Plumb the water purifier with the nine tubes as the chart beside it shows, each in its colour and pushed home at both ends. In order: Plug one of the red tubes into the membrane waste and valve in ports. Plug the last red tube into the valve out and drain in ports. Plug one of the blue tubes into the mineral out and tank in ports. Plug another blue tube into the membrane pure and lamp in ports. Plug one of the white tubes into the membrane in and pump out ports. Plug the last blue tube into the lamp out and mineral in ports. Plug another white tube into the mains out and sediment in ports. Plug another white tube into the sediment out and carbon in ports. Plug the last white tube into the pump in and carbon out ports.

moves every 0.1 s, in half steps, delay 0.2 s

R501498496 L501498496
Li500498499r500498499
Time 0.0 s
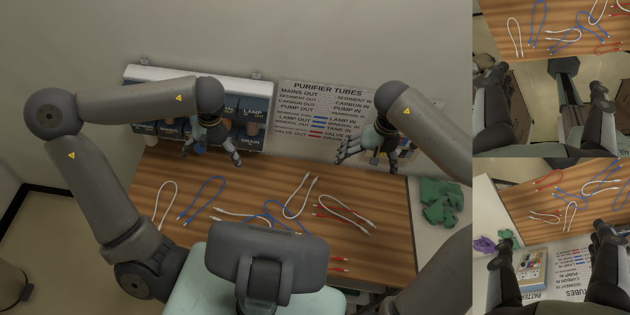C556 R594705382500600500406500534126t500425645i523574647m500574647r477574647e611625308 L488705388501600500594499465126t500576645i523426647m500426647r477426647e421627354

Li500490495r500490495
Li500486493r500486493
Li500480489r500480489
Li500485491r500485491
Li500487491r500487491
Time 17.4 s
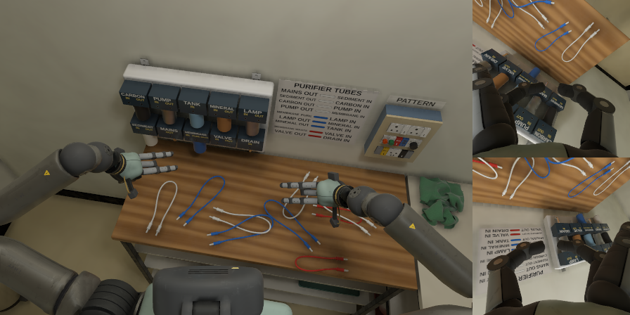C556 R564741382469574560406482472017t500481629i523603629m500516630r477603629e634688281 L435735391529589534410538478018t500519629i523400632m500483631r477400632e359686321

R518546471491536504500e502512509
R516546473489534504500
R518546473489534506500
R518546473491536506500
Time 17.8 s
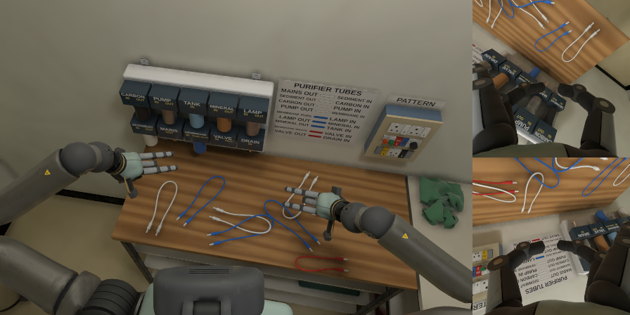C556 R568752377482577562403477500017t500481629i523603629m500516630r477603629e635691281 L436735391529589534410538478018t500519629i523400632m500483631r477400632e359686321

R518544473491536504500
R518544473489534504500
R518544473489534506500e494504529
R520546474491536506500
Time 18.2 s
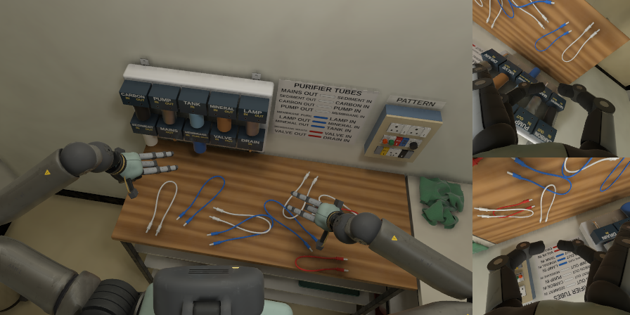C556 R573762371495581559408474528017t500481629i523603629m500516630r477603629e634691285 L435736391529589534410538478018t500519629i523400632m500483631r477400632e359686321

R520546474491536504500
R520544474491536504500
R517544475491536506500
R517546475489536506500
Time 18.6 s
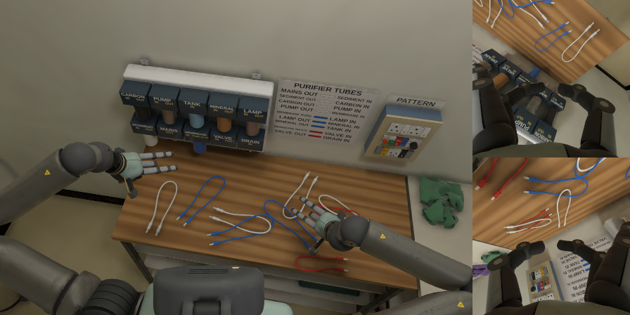C556 R577772366507585552420474553017t500481629i523603629m500516630r477603629e633691291 L435736391529589534410538478018t500519629i523400632m500483631r477400632e359686321

R519544475489534504500
R520544474491534504500
R520546474491536506500e490502527
R520546474491536506500
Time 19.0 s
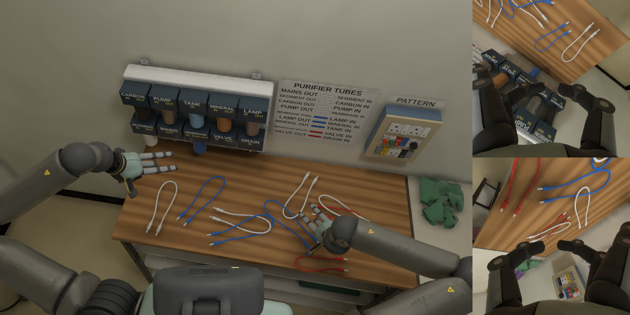C556 R582783361516589542438476575017t500481629i523603629m500516630r477603629e631692298 L435736391529589534410538478018t500519629i523400632m500483631r477400632e359686321

R519544475491536504500
R519544475489534506500
R519544475489534506500
R520544474491534504500
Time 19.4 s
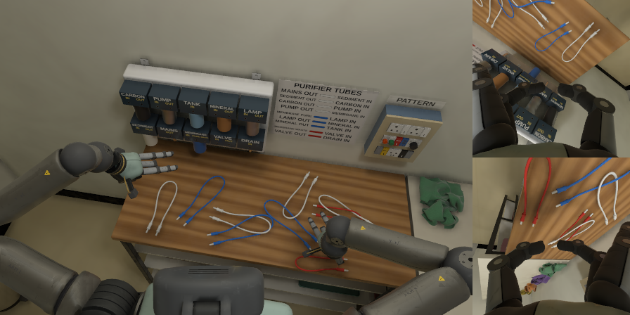C556 R586793355523593530462480590017t500481629i523603629m500516630r477603629e628693304 L435736391529589534410538478018t500519629i523400632m500483631r477400632e359686321

R520546474491536504500
R521546476491536506500
R517536479493528505500
R512524484495518503500e499506504
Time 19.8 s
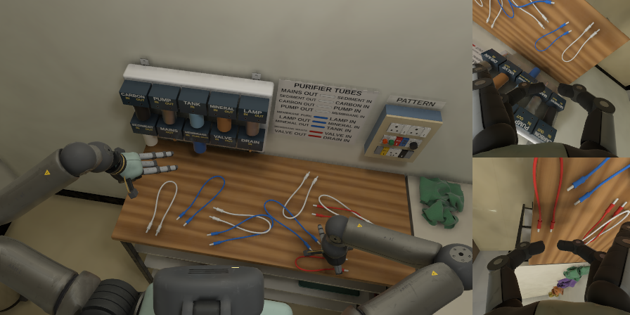C556 R591804350525595516489486598017t500481629i523603629m500516630r477603629e628698307 L435736391529589534410538478018t500519629i523400632m500483631r477400632e359686321

R506512491498510502500
R503504496
hold
R500498498500500500500
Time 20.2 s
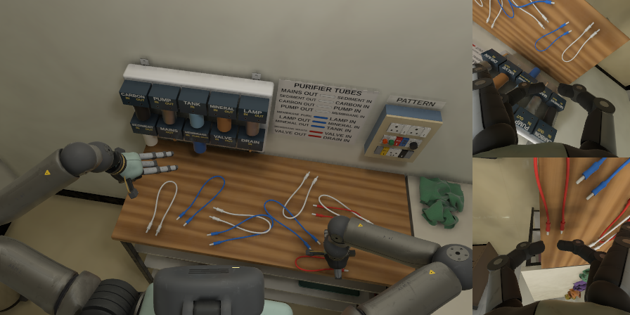C556 R593808347525596510502489599017t500481629i523603629m500516630r477603629e628700308 L435736391529589534410538478018t500519629i523400632m500483631r477400632e359686321

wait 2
R506518499
R514538501e504532499
R520556502e511554488
R524564503e511558488
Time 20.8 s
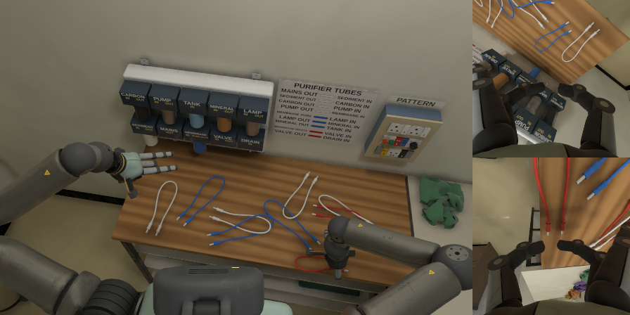C556 R594810347525596510502489599017t500481629i523603629m500516630r477603629e628701308 L435736391529589534410538478018t500519629i523400632m500483631r477400632e359686321

R522554503e506544491
R514534503e504530493
R506516499e504520493
R500504498e501514494
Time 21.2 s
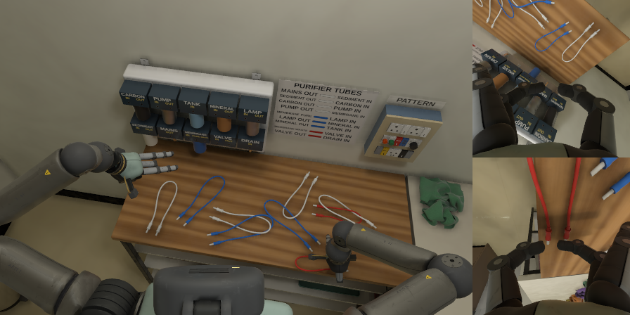C556 R598823348525596510502490599017t500481629i523603629m500516630r477603629e630712306 L436736391529589534410538478018t500519629i523400632m500483631r477400632e359686321

hold
hold
hold
hold
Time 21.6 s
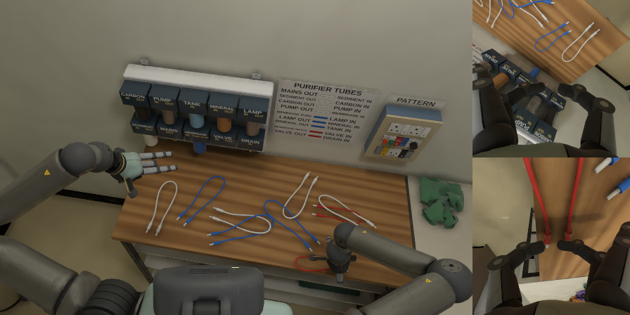C556 R599825349525596510502489599017t500481629i523603629m500516630r477603629e630715304 L435735391529589534410538478018t500519629i523400632m500483631r477400632e359686321

R500512498500500502500
R500524498
R500530498
R498526498
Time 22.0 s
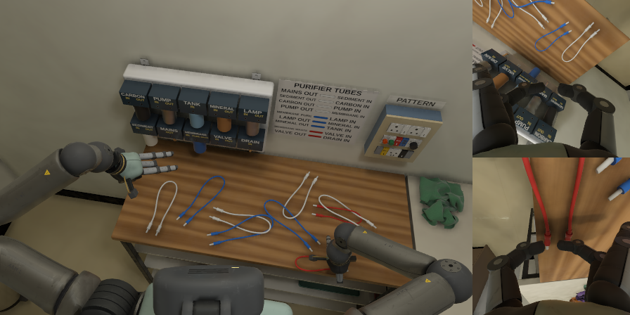C556 R599827349524597510502490599017t500481629i523603629m500516630r477603629e630715304 L435736391529589534410538478018t500519629i523400632m500483631r477400632e359686321

R498522498
R500516498500500500500
R500508498
hold
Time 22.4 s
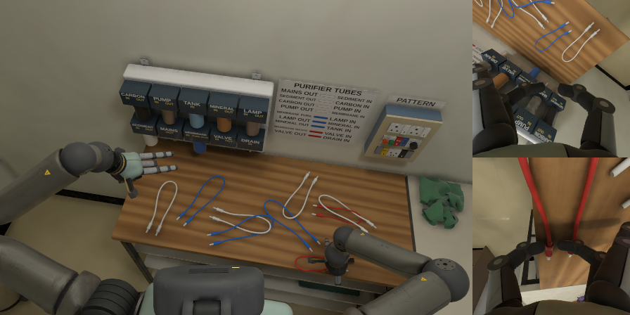C556 R599833349524597509502490599017t500481629i523603629m500516630r477603629e629718306 L435736391529589534410538478018t500519629i523400632m500483631r477400632e359686321

Rt500501501m500499500
Rt500504501m500495500
Rt500504501
Rt500504501m500495500
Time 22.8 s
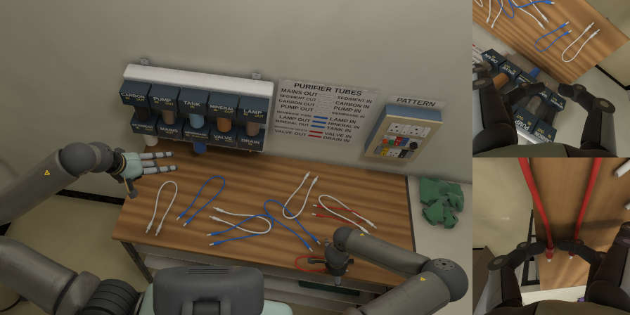C556 R599833348524597509502490599016t500482628i523603629m500516630r477603629e629719306 L435736391529589534410538478018t500519629i523400632m500483631r477400632e359686321

Rt500503500m500495500
Rt500503500m500495500
Rt500498500m500499500
Rt500507496i500498501m500488492r500498501
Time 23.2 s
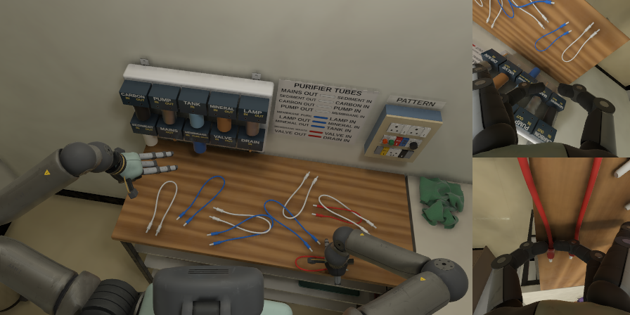C556 R599833348524597509502490599006t500486628i523603629m500510631r477603629e629719306 L435736391529589534410538478018t500519629i523400632m500483631r477400632e359686321

Rt500514491i500496504m500477483r500496504
Rt500517489i500494505m500474479r500494505
Rt500514492i500494505m500479485r500494505
Rt500510494i500494505m500485491r500494505
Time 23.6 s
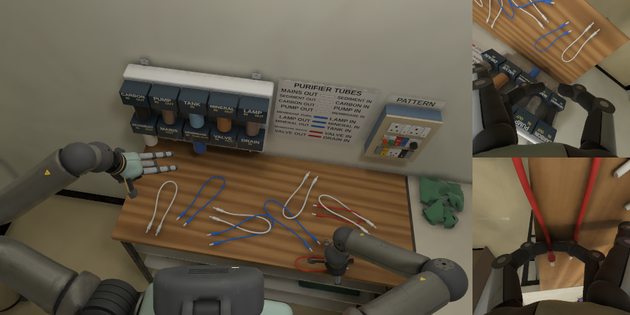C556 R599833349524597509502490599001t500488628i523600631m500507629r477600631e629719306 L435736391529589534410538478018t500519629i523400632m500483631r477400632e359686321

Rt500509495i500494505m500487492r500494505
Ri500493505m500486492r500493505
hold
Rt500512493m500483489
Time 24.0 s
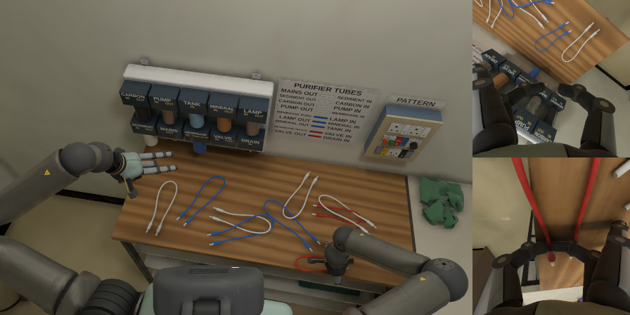C556 R599833349524597509502490599001t500488628i523593637m500507629r477593637e629719306 L435736391529589534410538478018t500519629i523400632m500483631r477400632e359686321

Rt500514491i500496503m500480486r500497502
Rt500516490i500495503m500478484r500497502
Rt500517488i500496502m500475481
Rt500519486i500497502m500473477r500499500
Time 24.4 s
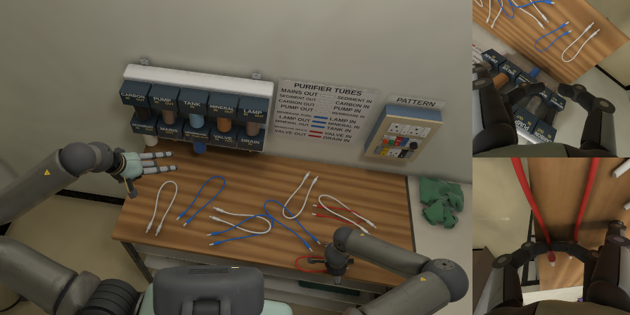C556 R599833349524597510502490599001t500488628i523592638m500507629r477588641e629719306 L435736391529589534410538478018t500519629i523400632m500483631r477400632e359686321

Rt500520485i500494504m500471476
Ri500493504r500499500
R500500498t500519486i500496503r500496502
R500496498 L503500496t500501500m500498500
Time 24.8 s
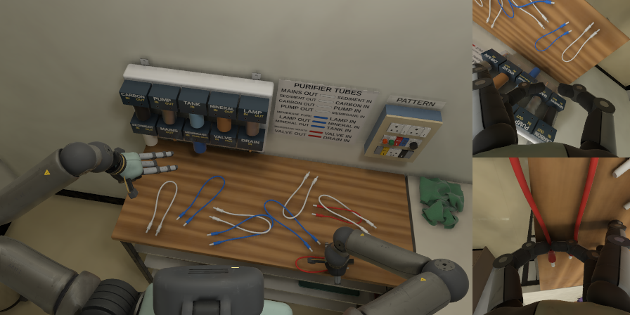C556 R599833349524597510502489599000t500489628i523591639m500507629r477586642e629719306 L435736391529589534410538478018t500519629i523400632m500483631r477400632e359686321

R500474498t500519486i500495503m500471475r500495502 L521510498493498492500t500505500m500495500
R500446500i500499501m500470474 L541522498487496485500
R490422508500494500500t500516489i500500499m500473479r500496502 L557534500480496479500
R481404514502490502500t500513491i500498501m500477483r500494502e505454495 L569542500476494477500
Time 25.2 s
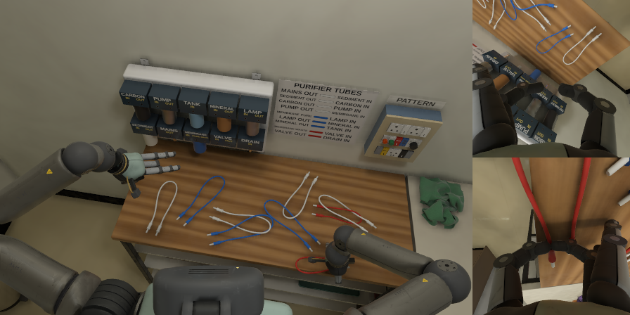C556 R599829348524597510502490599000t500490628i523586642m500507630r477581644e630718305 L439737391532589531412540475023t500521629i523400632m500480631r477400632e359686322

R476398517502486502500t500514491r500496502 L576546500475494474500
R473398521502484502500t500516489i500495503m500474479r500499501 L576548500475494472500
R471402522501484504500t500518487i500497502m500472476r500501500e493442505 L576546500475492472500e520512539
R468400524501482504500t500520485i500498501m500470472e488426510 L578546498475492472500e522512539
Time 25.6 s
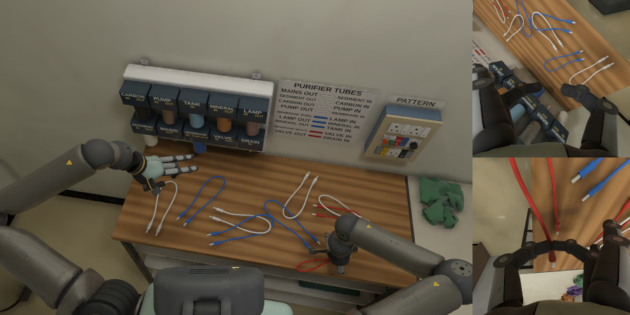C556 R595809352521597513494488599000t500490628i523585642m500507631r477576646e631709302 L454747391546587517421549464028t500524629i523400632m500478631r477400632e363686329

R468402526501480504500e487428505 L576546500475492472500
R464406527501480504500t500519486i500500499m500471474e485432505 L576546500475494472500
R461408531501478504500i500499500m500470474e480436508 L576546500475494472500
R458408534503476507500t500516489i500497501m500474479r500499500e477432503 L576546500473492472500
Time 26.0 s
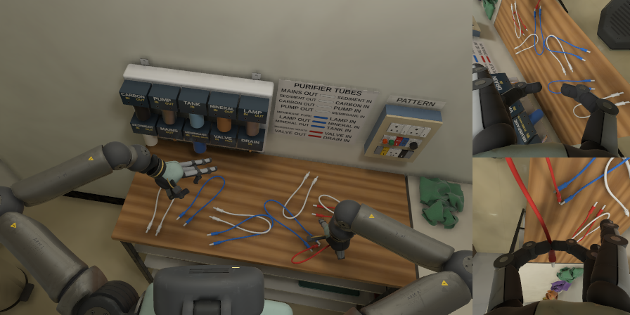C556 R588787358516597517480486597000t500490628i523582644m500507631r477577646e629695302 L471757392562578504434555449028t500524629i523400632m500478631r477400632e368689338

R456412536503474507500t500513491i500494503m500478484r500497501e477436501 L576546500473492472500
R454414535503472507500t500510494m500483489r500497501e476448505 L576546498475492472500
R451414539503472507500r500499500e476458509 L578548498475492472500
R451416541503470507500i500499500r500501499e475464513 L578546500475492472500
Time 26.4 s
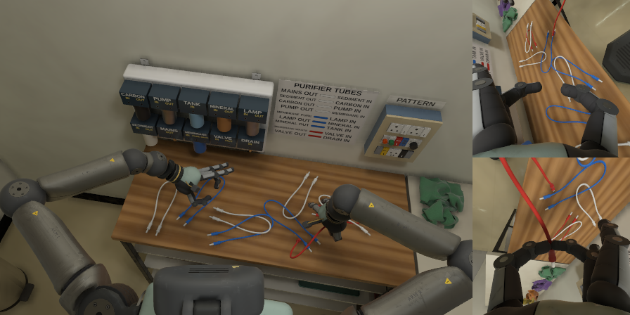C556 R578767366508597521463483591000t500490629i523578645m500507631r477575646e625681303 L489768392576564493448555435028t500524629i523400632m500478631r477400632e375697348

R448418542505470507500r500503499e475466513 L577548502476492470500
R451422539505472507500t500511493i500501499m500481487 L573546501477492473500
R461438529503478507500t500510493m500483488 L557534500482494480500
R474458519501484504500 L539522498487496485500
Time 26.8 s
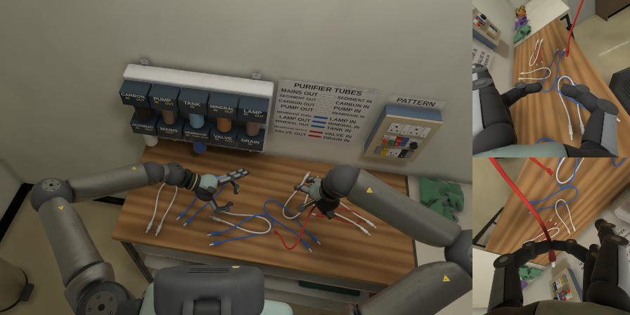C556 R567749375498597524444479580000t500489629i523576646m500507631r477576646e620672304 L506779392588545487462550422028t500524629i523400632m500478631r477400632e384711357

R486478509502492502500 L521510496494496491500
R495490503 L507504497
R498496498 L500500498
R501498496500498500500 L500498498500500500500
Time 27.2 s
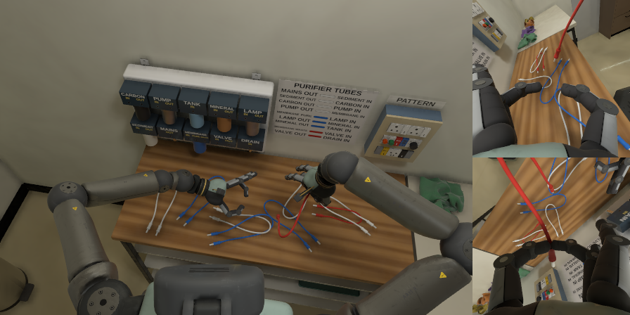C556 R562742379493597525437477574000t500489629i523577645m500507631r477577646e616668306 L514783392592536486469547417028t500524629i523400632m500478631r477400632e389722360

L500498498
R500500498
hold
hold
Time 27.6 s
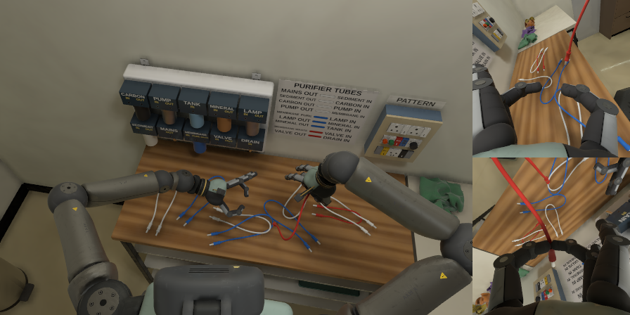C556 R562741379493597525436477573000t500489629i523577645m500507631r477577646e616668306 L514783393592536486469547417028t500524629i523400632m500478631r477400632e390722360

hold
hold
hold
hold
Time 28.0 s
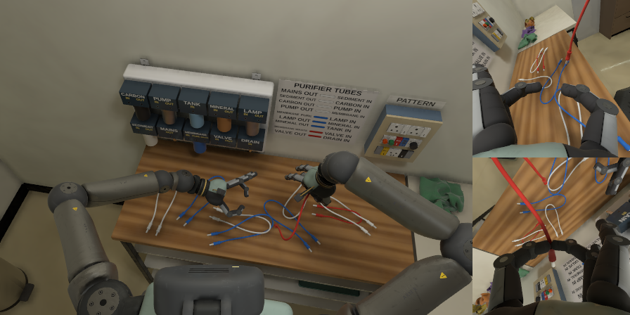C556 R562742379493597525436477574000t500489629i523577645m500507631r477577646e616668306 L514783392592536486469547417028t500524629i523400632m500478631r477400632e390722360

hold
hold
hold
hold
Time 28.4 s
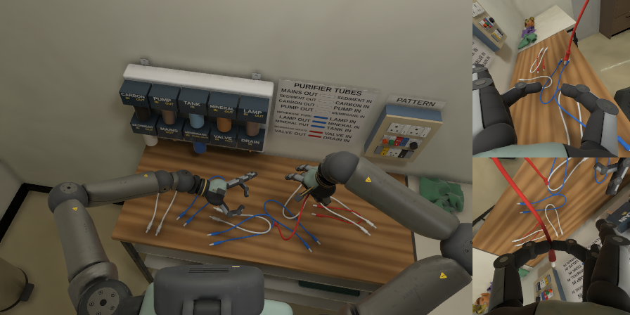C556 R562742379493597525436477574000t500489629i523577645m500507631r477577646e616668306 L514783392592536486469547417028t500524629i523400632m500478631r477400632e390722360

hold
hold
hold
hold
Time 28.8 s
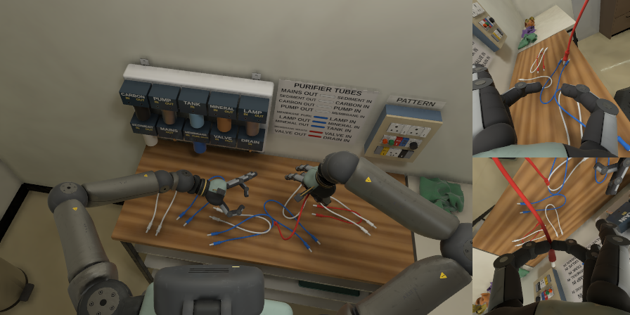C556 R562742379493597525436477574000t500489629i523577645m500507631r477577646e616668306 L514783392592536486469547417028t500524629i523400632m500478631r477400632e390722360

hold
hold
L513504484499502496500
L527512471500502490500
L539516459499504484500
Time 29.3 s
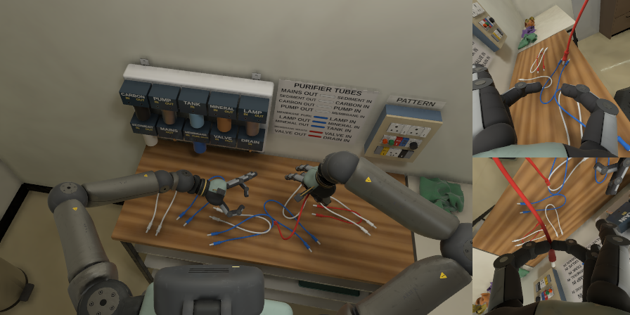C556 R562742379493597525436477574000t500489629i523577645m500507631r477577646e616668306 L514783392593535486469547417028t500524629i523400632m500478631r477400632e390722360

L549520453500506482500
L555522452500506482500e539548508
L557520455499504484500e543544509
L546514467501502488500
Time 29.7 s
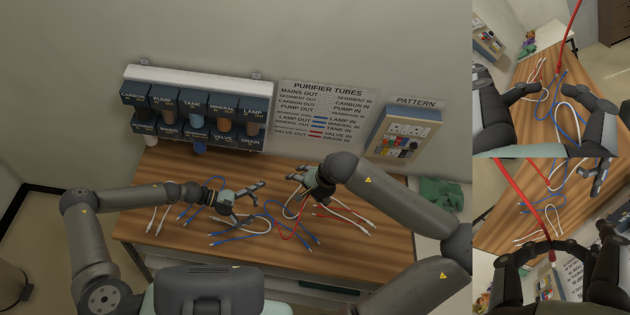C556 R562742379493597525436477574000t500489629i523577645m500507631r477577646e616668306 L524787383595524482472550418028t500524629i523400632m500478631r477400632e394730361

L531508480500502492500
L514502491
L503500495500500498500
hold
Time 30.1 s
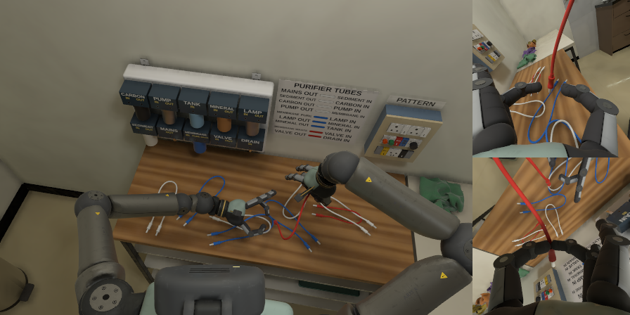C556 R562742379493597525436477574000t500489629i523577645m500507631r477577646e616668306 L533790377597516480474552419028t500524629i523400632m500478631r477400632e401738362

hold
hold
L515498495
L530498492
L533500490
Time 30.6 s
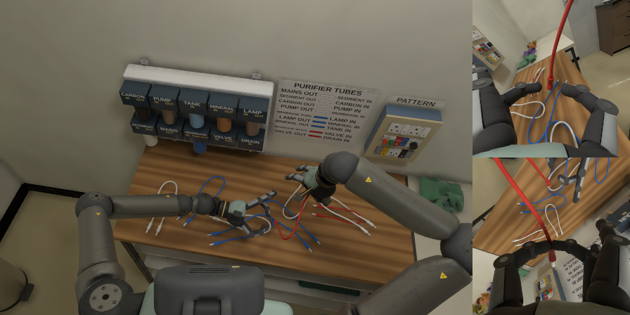C556 R562742379493597525436477574000t500489629i523577645m500507631r477577646e616668306 L533790377597516480474552419028t500524629i523400632m500478631r477400632e401739362

L528502492t500498500i500497497m500502500r500497497
L520502492t500497499i500498498m500504498r500498498
L511500494t500498500i500497497m500501500r500497497
Li500498498r500498498
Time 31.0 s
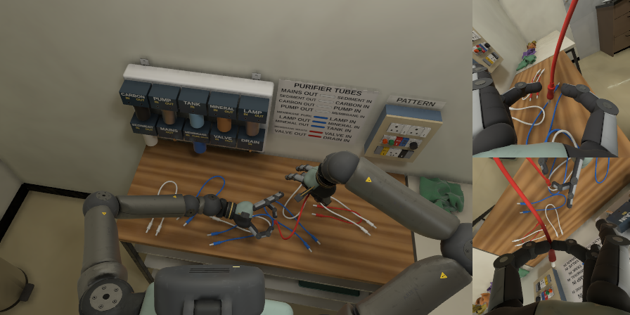C556 R562742379493597525436477574000t500489629i523577645m500507631r477577646e616668306 L540791376597516480474552419027t500524629i523400632m500479631r477400632e406741363

L500498498
Li500496496m500502500r500496496
Lt500496500m500505500
Lt500495500m500505500
Li500496496m500505500
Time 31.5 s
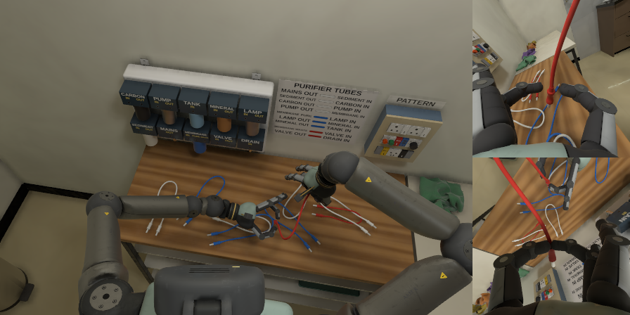C556 R562742379493597525436477574000t500489629i523577645m500507631r477577646e616668306 L541791375597516480474552419024t500522629i523402633m500480631r477402633e408742364

Lt500496500m500505500r500496496
Lt500497500m500505500
Lt500497500m500505500
Lt500496500m500505500
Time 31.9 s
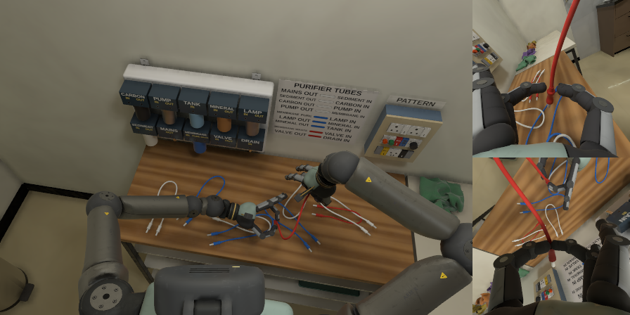C556 R562742379493597525436477574000t500489629i523577645m500507631r477577646e616668306 L541791375597516480474552419013t500517629i523402633m500486631r477402633e408742364

Lt500496500m500505500
Lt500495500m500505500
Lt500496497i500496496m500507496r500496496
Lt500489492i500498499m500518488r500498499
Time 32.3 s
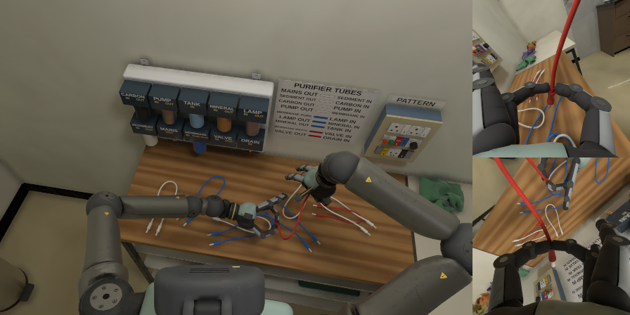C556 R562742379493597525436477574000t500489629i523577645m500507631r477577646e616668306 L541791375597516480474552419005t500514630i523402633m500491631r477402633e408742364

Lt500482487i500501501m500527478r500501501
Lt500481486i500505503m500528476r500505503
Li500507505r500507505
Lt500482487i500506505m500527477r500506505
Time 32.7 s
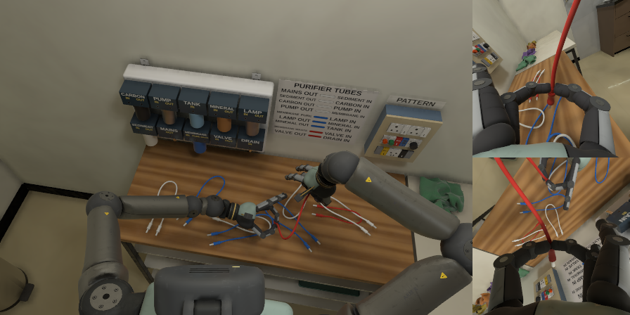C556 R562742379493597525436477574000t500489629i523577645m500507631r477577646e616668306 L541791375597516480474552419001t500512629i523402633m500493630r477402633e408742364

Lt500483489i500507504m500526480r500507504
Lt500487492i500507504m500522485r500507504
Lt500490494i500507504m500517489r500507504
Li500507504m500516490r500507504
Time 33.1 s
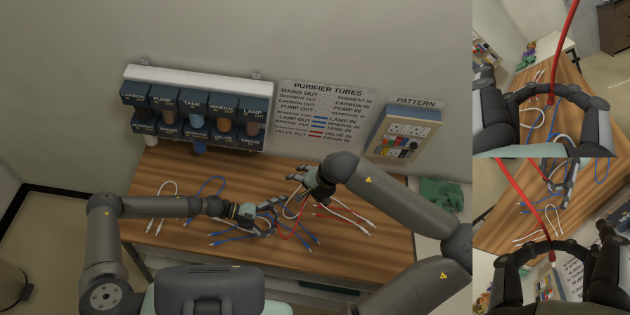C556 R562742379493597525436477574000t500489629i523577645m500507631r477577646e616668306 L541791375597516480474552419001t500512628i523410639m500493630r477410639e408742364

Lt500490494i500507504r500507504
hold
hold
hold
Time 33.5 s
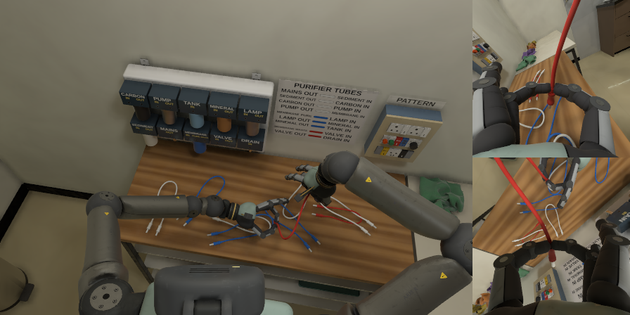C556 R562742379493597525436477574000t500489629i523577645m500507631r477577646e616668306 L541791375597516480474552419001t500512629i523418644m500493630r477418644e408742364

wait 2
B503501500
B513503500
B526505499
B536507499
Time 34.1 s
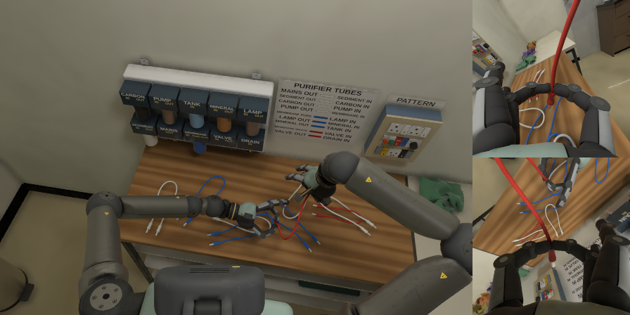C556 R562742379493597525436476573000t500489629i523577645m500507631r477577646e616668307 L541791376597516480474553419001t500512629i523421645m500493630r477421645e408742364

B540508499
B537508500
B529506500
B515503499
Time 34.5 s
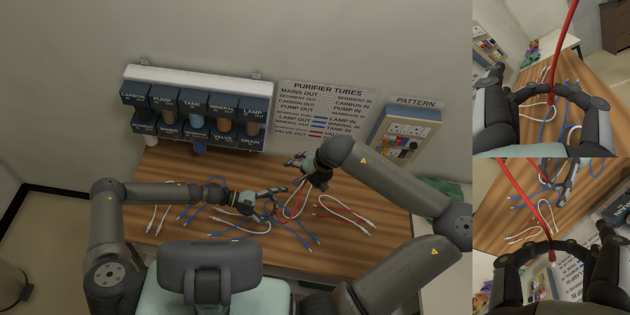C556 R562742394493597525437477574000t500489629i523577645m500507631r477577646e616668321 L541791390597516480474552419001t500512629i523421645m500493630r477421645e408742378

hold
hold
hold
hold
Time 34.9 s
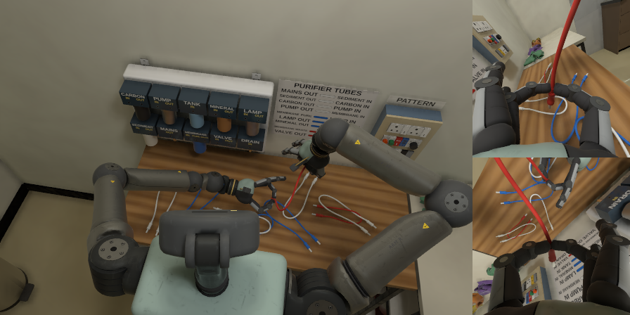C556 R561742402493597524437477574000t500489629i523577645m500507631r477577646e616668328 L541791399597516479474552419001t500512629i523421645m500493630r477421645e407741387

hold
hold
hold
hold
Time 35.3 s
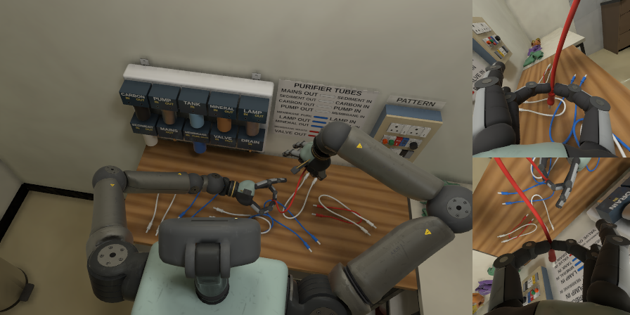C556 R562742401493597525437477574000t500489629i523577645m500507631r477577646e616668328 L541791398597516479474552419001t500512629i523421645m500493630r477421645e407742386

hold
hold
hold
R487502503502496500500 L483496505507502506500
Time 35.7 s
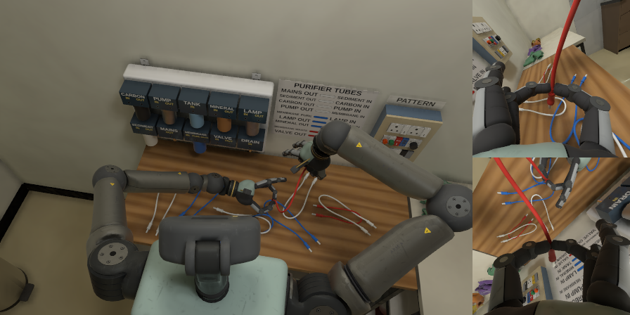C556 R562741401493597525437476574000t500489629i523577645m500507631r477577646e616668328 L541791398597516479474553419001t500512629i523421645m500493630r477421645e407742387

R474504505502490502500 L466494507516506512500
R462506504504486503500 L450490512521510515500t500489493m500518488
R454506507505484503500 L442490512527512518500
R451506508505482503500 L438488514529512518500
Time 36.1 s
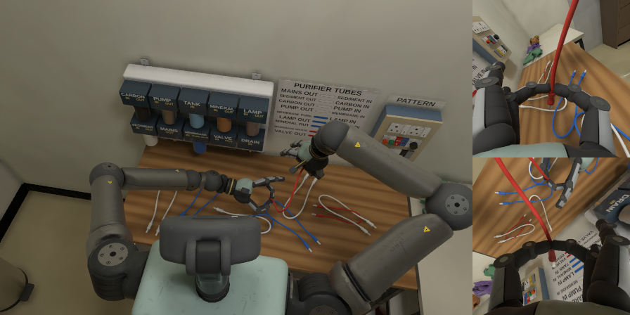C556 R559742402491596525434476571000t500489629i523577645m500507631r477577646e615668330 L538790399595521479470556422001t500512629i523421645m500493630r477421645e405737387

R453508511505482503500 L437490516528510520500t500487492m500520486e475428503
R455510511505482503500 L437490516528510520500
R455508511505482503500 L440488514528512520500t500485490m500523483
R453508509505484503500e483500523 L440490514528512520500
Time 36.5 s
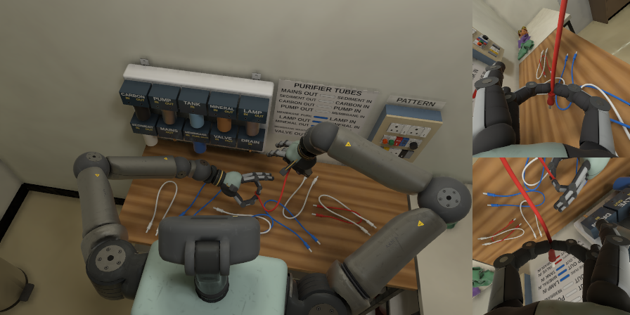C556 R549744405486595527426472561000t500489629i523577645m500507631r477577646e613669334 L524789402589539478456565438001t500512629i523421645m500493630r477421645e398723388

R453506509505484503500e481498523 L439488516528512520500t500484489m500524481
R453506509505482505500e483504523 L440490514528512522500
R455508509505482505500 L440490514528512522500t500483488m500527479
R455510509505482503500 L442490514528512520500t500482487m500528477
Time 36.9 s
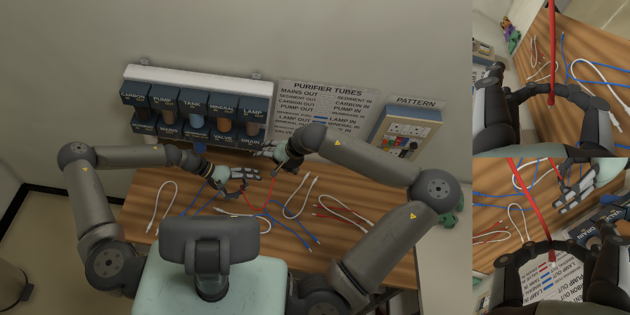C556 R539746407481594529419468550000t500489629i523577645m500507631r477577646e609669339 L511787406580556481442569457001t500512629i523421645m500493630r477421645e392710386

R455508511505482503500 L442490514528510520500t500481486m500529475
R455508511505482503500 L440490514528510520500e479470481
R455508509505482503500 L440488514528512520500
R455508509505482503500 L440490514528512520500t500480485m500530474
